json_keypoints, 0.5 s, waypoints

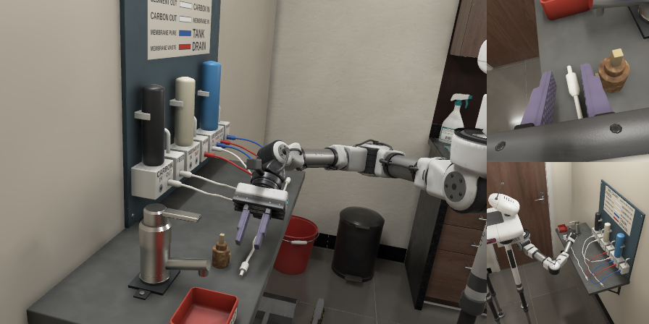R 678 118 61, 7 82 -57, 100 -8 1, 28. Camera 569 839 466, 17 -93 -31, -98 -20 7
{"arm": {"points": [669.1, 19.1, 129.1, 653.8, 119.7, 60.9, 702.0, 115.7, 61.4]}}

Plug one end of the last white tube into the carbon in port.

{"arm": {"points": [675.1, 29.9, 83.2, 656.9, 129.6, 15.4, 700.3, 128.3, 15.7]}}
